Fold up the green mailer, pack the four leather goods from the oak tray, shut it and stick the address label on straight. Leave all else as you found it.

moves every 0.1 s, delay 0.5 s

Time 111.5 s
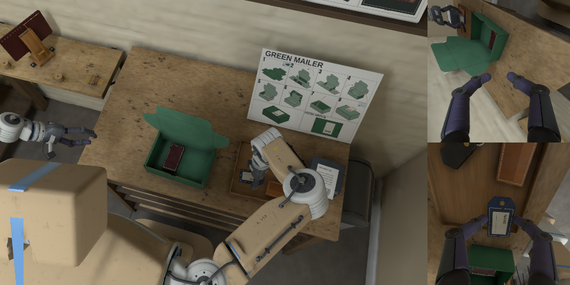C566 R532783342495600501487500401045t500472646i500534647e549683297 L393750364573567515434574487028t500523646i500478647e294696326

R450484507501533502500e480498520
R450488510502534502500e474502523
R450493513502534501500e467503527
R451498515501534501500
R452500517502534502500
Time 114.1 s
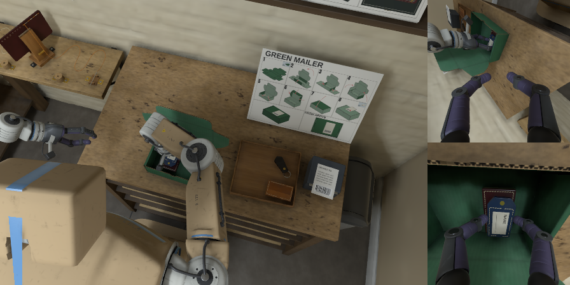C566 R458792365505599513405500532045t500472646i500534647e490698323 L393750364573567514434574487028t500523646i500478647e295695327

hold
Rt500503499i500496499
Rt500501500i500499500
Rt500498500i500502500
Rt500496500i500504500
Rt500490500i500506500
Rt500492500i500502500
Ri500499500
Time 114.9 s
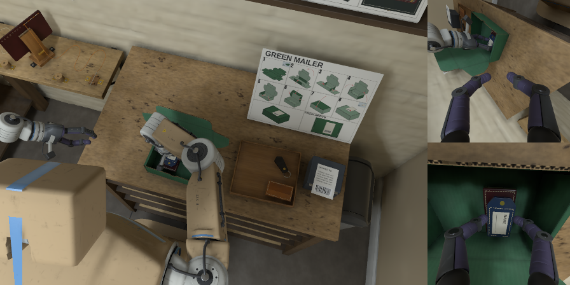C566 R458792365505599513405500532046t500472646i500535647e490698324 L393750364573567514434574487028t500523646i500478647e295695327

Rt500499500
R501498499
hold
R501493498
R501485498
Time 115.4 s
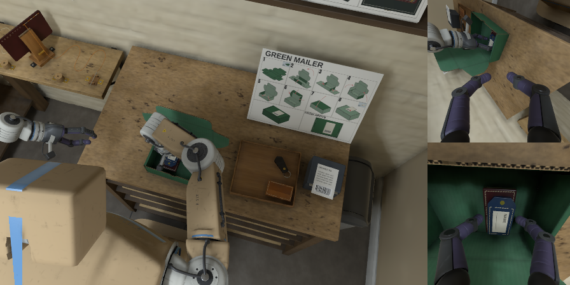C566 R458792365505599513405500532059t500462646i500538647e490698324 L393750364573567515434574487028t500523646i500478647e295695327

R502474498
R504464497
R516466492500496500500
R534478485500492500500e541479498
R550490479500488500500e555484493
R559495475499486500500e561487486
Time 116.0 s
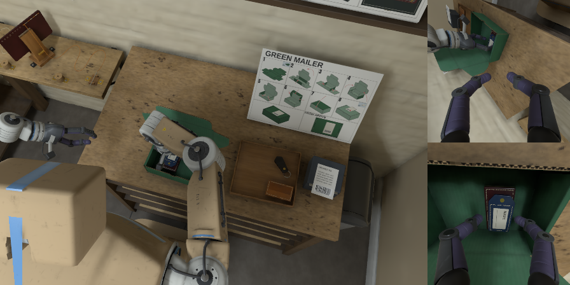C566 R458786365505599513405500532058t500462646i500537647e492694324 L393750364573567514434574487028t500523646i500478647e295695327

R561497474499485500500e561493479
R561498474499485500500e558493474
R561499476499485500500
R562499481499485500500
R562501489499486500500
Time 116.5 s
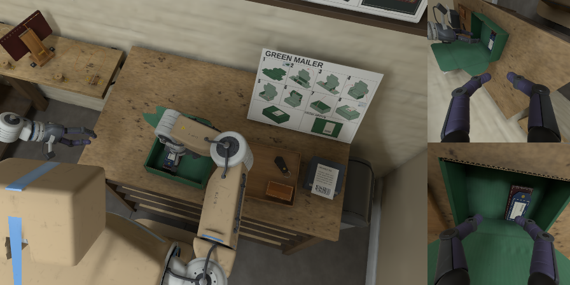C566 R476776357503599514402500517058t500462646i500537647e515685321 L393750364573567514434574487028t500523646i500478647e295695327

R563503498499487500500
R563505506500487500500
R563506510500487500500
R564506512500487500500
R562506513501488499500
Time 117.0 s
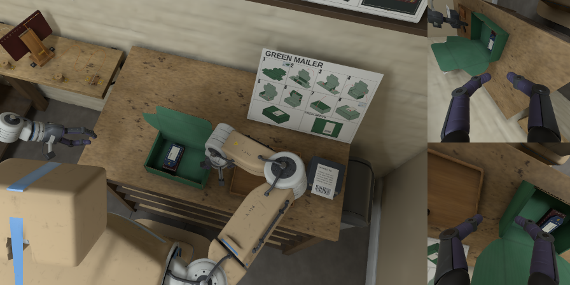C566 R507776347499599514400500491058t500462646i500537647e543682304 L393750364573567514434574487028t500523646i500478647e294695327

R561506514501488499500
R562506513501487499500
R548503510501489499500
R525501505
hold
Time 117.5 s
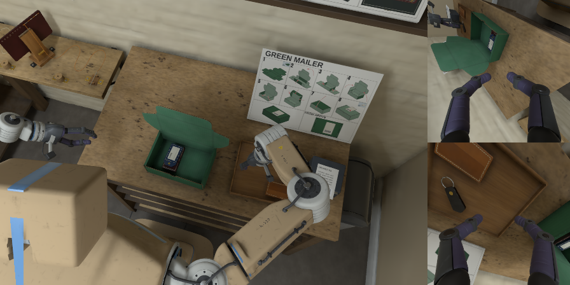C566 R544780352495599513406499467058t500462646i500537647e551684295 L393750364573567515434574487028t500523646i500478647e294695327

hold
R499498499
hold
hold
R501507500500501500500t500505500i500495500
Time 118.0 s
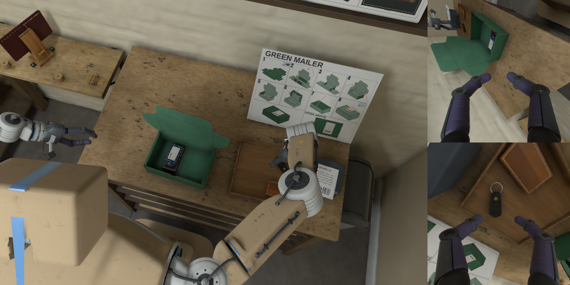C566 R560782356493599512410500456058t500462646i500537647e547687299 L393750364573567515434574487028t500523646i500478647e294695327

R502515500500502500500
R503517500500503500500t500505500i500495500
R503515500t500505500i500495500
R502512500t500508499i500489498
R500510499500501500500t500502500i500497500
R500508499
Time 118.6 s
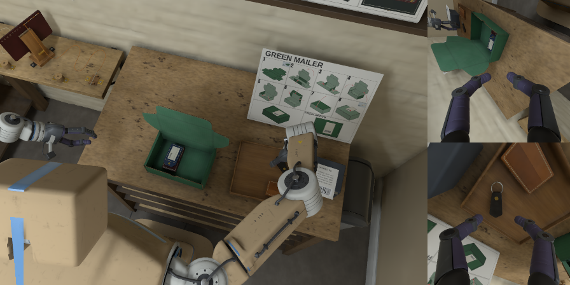C566 R560784356494599512410500456054t500465646i500535647e546690301 L393750364573567515434574487028t500523646i500478647e294695327

R500507499
R499506498
R500506498
R500505498
R500505498
